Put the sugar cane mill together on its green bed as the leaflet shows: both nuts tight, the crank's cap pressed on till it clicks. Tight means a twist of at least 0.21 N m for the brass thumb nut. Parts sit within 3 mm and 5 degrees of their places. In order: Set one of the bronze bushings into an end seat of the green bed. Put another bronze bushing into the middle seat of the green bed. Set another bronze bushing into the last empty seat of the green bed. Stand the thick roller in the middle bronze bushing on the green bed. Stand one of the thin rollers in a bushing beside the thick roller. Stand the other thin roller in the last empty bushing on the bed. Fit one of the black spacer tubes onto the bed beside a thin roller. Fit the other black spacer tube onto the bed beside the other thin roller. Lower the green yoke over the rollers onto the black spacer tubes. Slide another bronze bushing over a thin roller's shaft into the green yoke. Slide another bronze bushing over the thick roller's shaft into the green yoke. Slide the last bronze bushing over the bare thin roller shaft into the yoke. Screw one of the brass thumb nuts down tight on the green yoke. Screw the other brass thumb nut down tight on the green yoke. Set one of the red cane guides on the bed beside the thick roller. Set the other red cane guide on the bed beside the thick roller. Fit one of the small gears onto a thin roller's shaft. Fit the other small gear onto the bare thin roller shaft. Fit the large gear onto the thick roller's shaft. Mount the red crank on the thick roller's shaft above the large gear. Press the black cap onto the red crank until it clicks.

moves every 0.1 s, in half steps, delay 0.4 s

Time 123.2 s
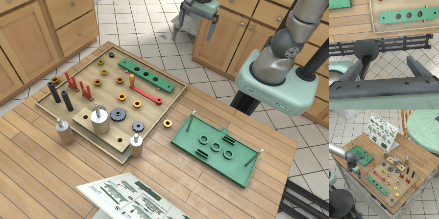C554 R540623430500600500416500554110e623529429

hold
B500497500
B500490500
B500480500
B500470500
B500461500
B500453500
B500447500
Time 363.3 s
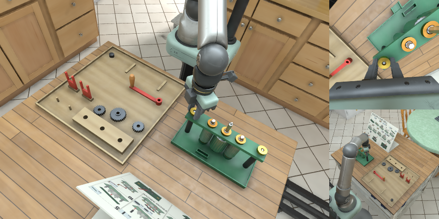C554 R539647354501600500532500405029e534543433

R503502495500614500500
R501502494500614500500
R501502494500614500500
R501502494500614500500
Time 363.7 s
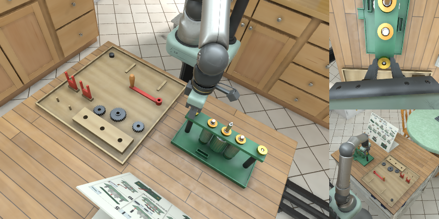C554 R539647355501600500448500414029e540542432

R499502494500614500500
R499502494500614500500
R497502493500614500500
R497502493500614500500
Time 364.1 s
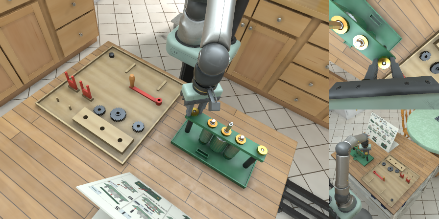C554 R539647355500600500401501484029e546542432

R497502493500614500500
R497502495500614502500
R495502495500614502500
R495502497502614502500e536508493
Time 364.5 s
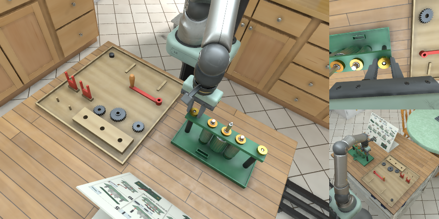C554 R540648355501600501424500565029e551543431

R495502497502614502500
R496502497502614502500
R496502499502614500500
R496502499502614500500
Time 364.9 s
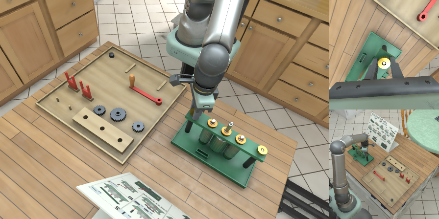C554 R540648355502600500501500600029e557543431

R496502499502614500500
R498502500502606500500
R498500500502564500500
R498500500502522500500
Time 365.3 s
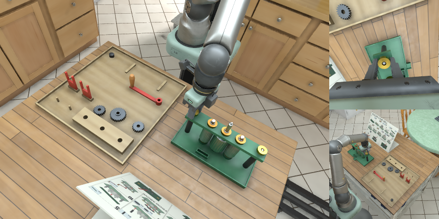C554 R540648354501600500577499564029e564545430

R498500500500504500500
hold
hold
R500500500500500500510
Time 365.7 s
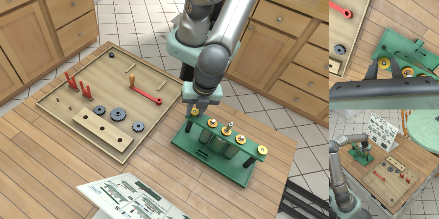C554 R539648354501600500600499498029e570547428

R500500500500500500509
hold
hold
R500502500500492500500
R500502500500456500500
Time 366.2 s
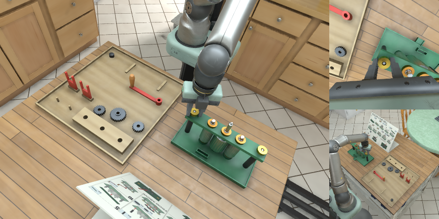C554 R539648354501600500600499496039e570547428

R500500500500418500500
R500500500498400500500
R500500500498396500500
R500500500500398500500
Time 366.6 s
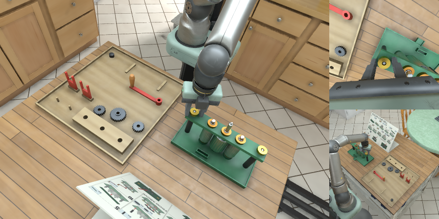C554 R539648354501600500600499498038e570547428

R500500500500398500500
R500500500500398500500
R500500500498396498500
R500500500498396498500
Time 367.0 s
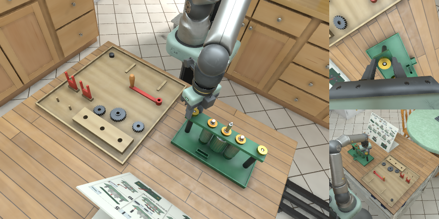C554 R539648354501600500577500563038e564545430

R500500500500398500500e484496501
R500500500500398500500
R500500500500398500500
R498500500498398500500
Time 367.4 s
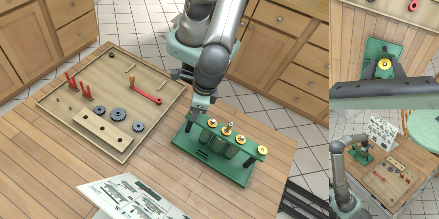C554 R539648354501600500510500600038e557544430

R502500500498404500500
R500500500500442500500
R500500500500480500500
hold
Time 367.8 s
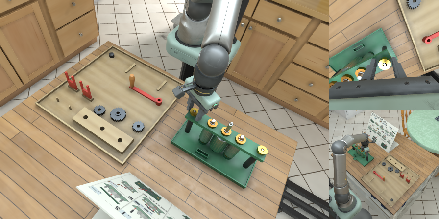C554 R539648354501600500436500577038e553543431

hold
R500500500500502500462
hold
hold
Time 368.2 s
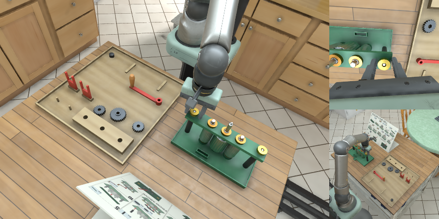C554 R539648354501600500409501541038e550543431

hold
R500500500500504500500
R500500500500526500500
R500500500500548500500
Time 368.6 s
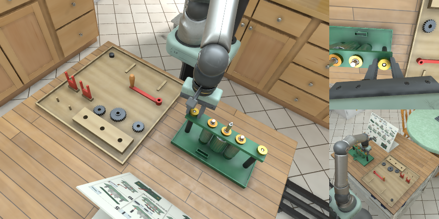C554 R539648354501600500409501541029e550543431

R500500500502558500500
R500500500502560500500
R500500500500560500500
R500500498500560500500
R500500498502560500500
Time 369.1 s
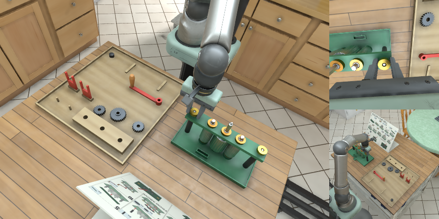C554 R539648354501600500418501557029e551543431

R502500498502560500500
R502500498500560500500
R502500498500560500500
R500500498500560500500
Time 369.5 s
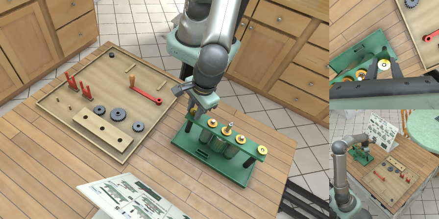C554 R539648354501600500453501588029e554543431

R501500496502558500500
R503500496502544500500
R503500496500528500500
R501500496500522500500
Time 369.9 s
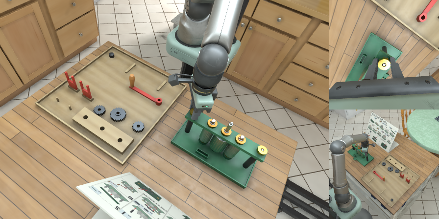C554 R539648355501600500497500600029e557543431

R500500500500498500500
hold
hold
hold
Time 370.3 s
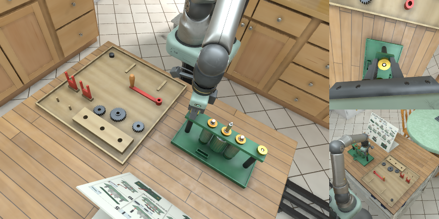C554 R539648355501600500529499596029e559544430

hold
R500500500500542500500
R500500500500580500500
R500500498500560500500
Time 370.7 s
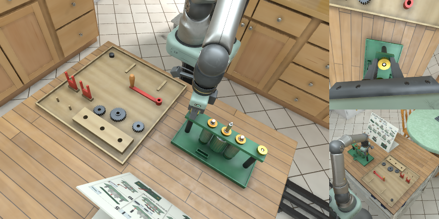C554 R539648355501600501529499596029e559544430

R500500500500522500500
hold
hold
R500500500500502500523
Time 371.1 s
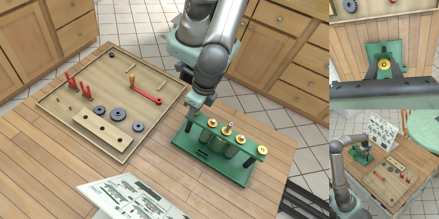C554 R539648355501600500560499580029e561544430

hold
hold
hold
hold
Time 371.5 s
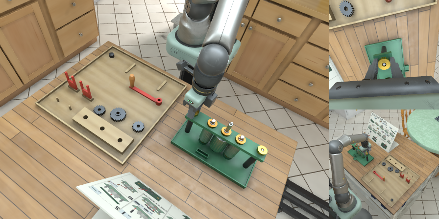C554 R539648355501600500563499577033e562544430

hold
R487476504500494500500
R472456509500484500500
R443458519500472500500
R419472527500458500500
R404486530500452500500
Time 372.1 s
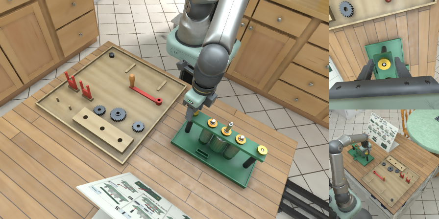C554 R539648355501600500564499577051e562544430

R402494531500452500500
R404500532502452500500
R403500534502452502500
R402500531500452502500
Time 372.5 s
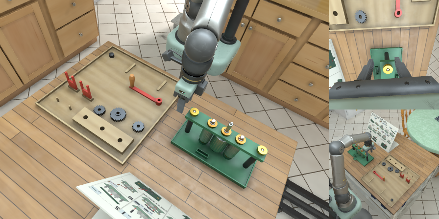C554 R527640359501600500546499589051e555541435

R402500531500452500500
R402500531500452500500
R404500532500452500500
R404500532500452500500
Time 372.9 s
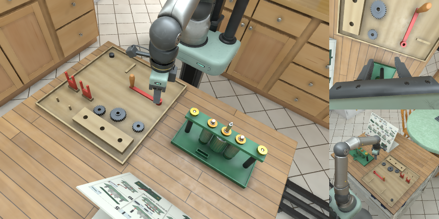C554 R509639365501600501515499599051e546540436

R402500531500452500500
R402500531500450500500
R403506534500450500500
R406516532500454500500
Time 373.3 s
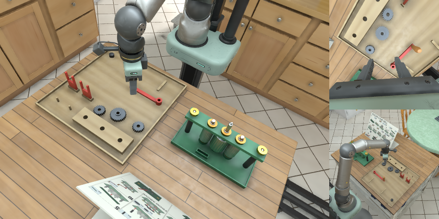C554 R484639373500600501474499597051e535541436

R408528530500456500500
R417536526500458502500e447530489
R428540524500462502500e453528491
R452540515498474500500e463524492
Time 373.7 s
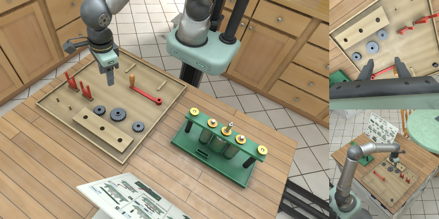C554 R463639380500600501440500580051e523544436

R474536507498488500500
R491520502
R498506502
hold
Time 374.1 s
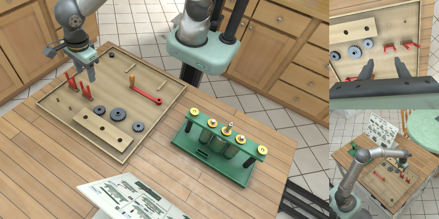C554 R444647386500600501418499557051e511550434

hold
R502520502
R502540502
R500546502
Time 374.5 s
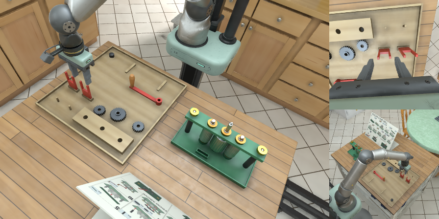C554 R441652387500600500415500553051e508553433

R500536500
R500528500
R500520500
R500510500
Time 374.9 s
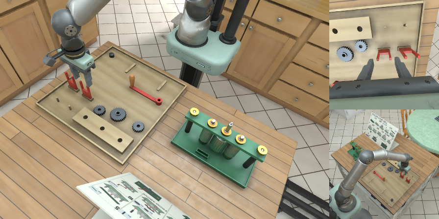C554 R441656388500600500415500553051e507554432

hold
hold
R500500500500500500460
R500500500500500500460
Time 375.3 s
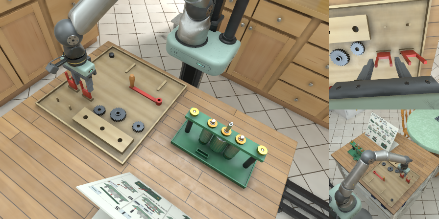C554 R441662388500600500415500553051e505557430

R500500500500500500490
R500500500500500500490
R500500500500500500490
hold
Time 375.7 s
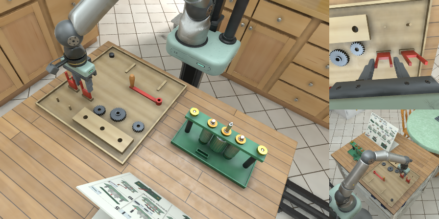C554 R441663388500600500415500553039e505557430

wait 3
R507470497500498500500
R518438493500492500500
R539420488500476500500
R558418483500460500500
R567418481500454500500
R571418480502454500500
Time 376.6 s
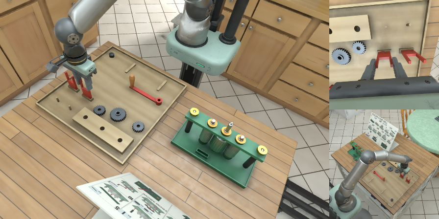C554 R442659387500600500415500552039e506556431

R569420479502454500500
R570420477500454498500
R572424478500452498500
R576434477500450500500
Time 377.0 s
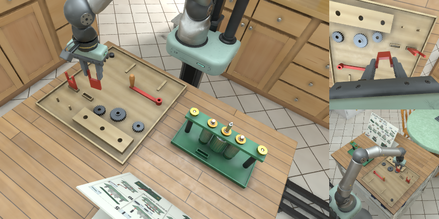C554 R455641383499600500403500525039e515546437

R585458474500446500500
R589484473500440500500
R591498471500440498500
R591500471500440498500
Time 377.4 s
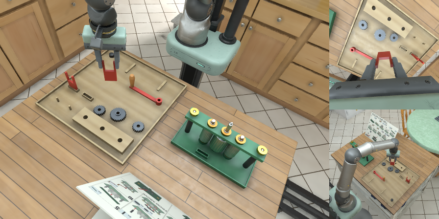C554 R471624378500600500401500488039e525539445

R591498471500440500500
R593500474500440500500
R593500474500438500500
R591500471500438500500
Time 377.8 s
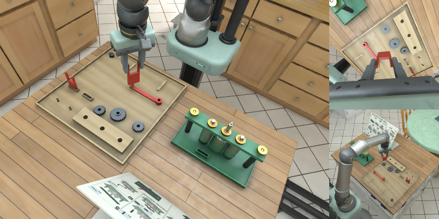C554 R491620372500600500416500446039e531536449

R591500471500440500500
R591500471500440498500
R591498471500440498500
R593500472500440500500
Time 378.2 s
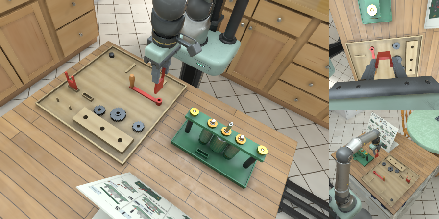C554 R511620366499600500450500413039e536535449

R593500474500440500500
R591500473500440500500
R591498471500440500500
R591502471500440498500
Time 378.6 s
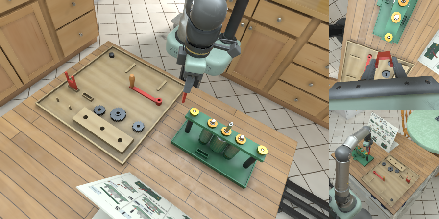C554 R531620360500600500495500400039e539535447

R589508473500440498500
R585520474498442500500e520518463
R569550479498454500500e518520461
R552582486500468500500e511526457
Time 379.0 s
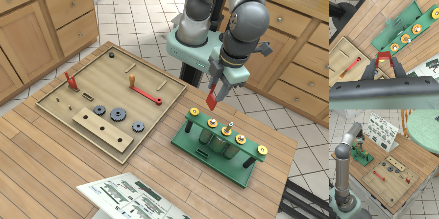C554 R552620354499600501540501409039e542538441

R539598488500474498500e508530453
R537596489500476498500
R530586492500480500500
R524572495498484500500
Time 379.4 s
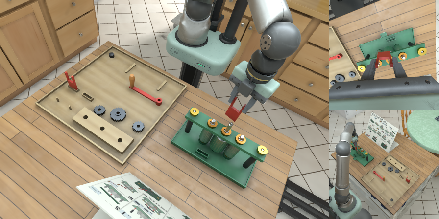C554 R569629349499600500572501431039e545542433

R513554496
R504538499500498500500
R500520500
hold
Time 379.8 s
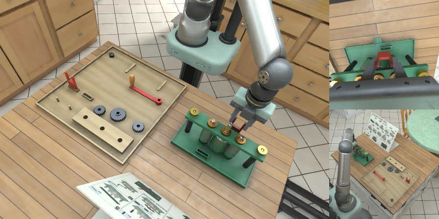C554 R576649346500600501583501445039e547549422

hold
hold
R500500500500500502500
R502502500496498507500
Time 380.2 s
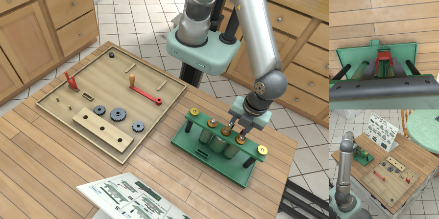C554 R578656346500600500585500447039e547552418

R504504501493498513500
R504504503493500513500
R502504502
R502502500
R504502501
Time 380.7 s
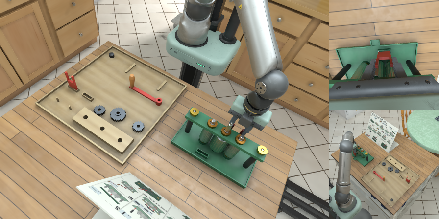C554 R578657346497600499585502447039e548552418

R506502501
R506504501
R504504501500500498500
R502502500501498496500
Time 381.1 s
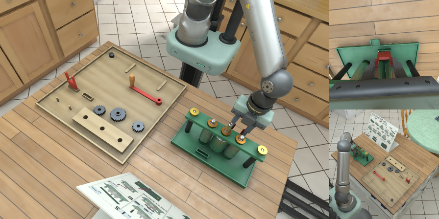C554 R578657346492600496585505447039e551552419

R500502500502498492500
R498506500504500493500
R496508499504500493500
R496506499504500493500
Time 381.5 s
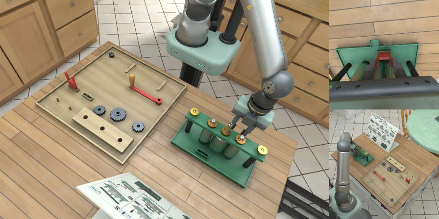C554 R579658347491600496584505447039e552552419

R494506499504500493500
R496508499503500495500
R498508500
R500506500
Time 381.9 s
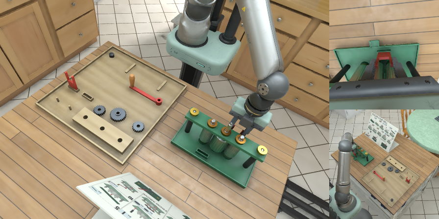C554 R578659346496600498585502447039e549552418

hold
hold
R500502500500500500512
hold
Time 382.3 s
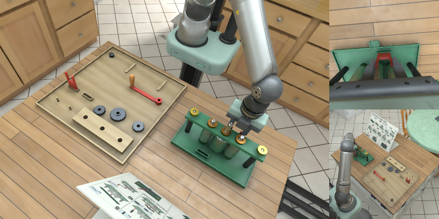C554 R578661346500600500585500447039e547554417

hold
hold
hold
hold
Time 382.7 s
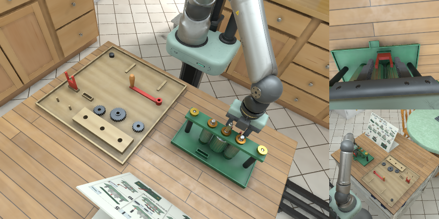C554 R578661346500600500585500447051e547554416

R496472501
R489440502500502500500
R476418507500514500500
R461412512500526500500
R450412516500530500500
R441420521500534500500
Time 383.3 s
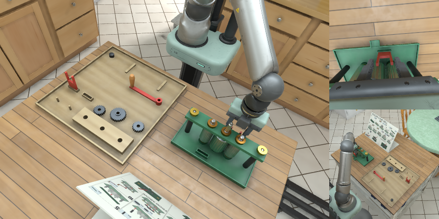C554 R577659346500600500585500447051e547553417

R426446524500544500500
R412474529502554500500
R404492532502558500500
R402498533500558500500
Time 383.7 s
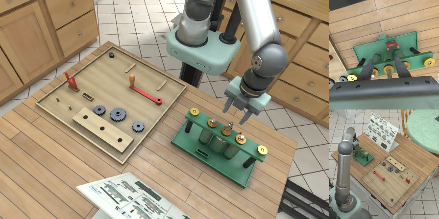C554 R568638349500600499573499432051e544545428

R402498533500558500500
R400500533502558500500
R400500531500558500500
R400500533500560500500
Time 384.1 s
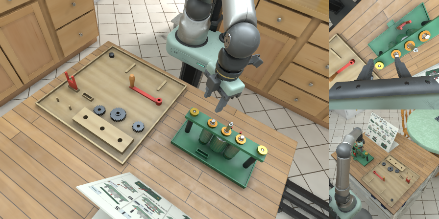C554 R548632356500600499540500408051e541539438

R402500533502560500500
R402500533502558500500
R402500533500558500500
R402500533500558502500
